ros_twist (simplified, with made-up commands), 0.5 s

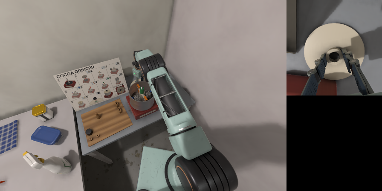R 636 286 34, 0 0 -100, 87 -50 0, 44. Base. Camera -8 147 769, 58 10 -81, 17 -99 0

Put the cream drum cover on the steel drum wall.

twist: {linear: {x: 0.000, y: 0.000, z: 0.111}, angular: {x: 0.00, y: 0.00, z: 0.10}}
gripper: {position: 0.035}
cmd_vel: {linear: {x: 0.000, y: 0.000}, angular: {z: 0.000}}
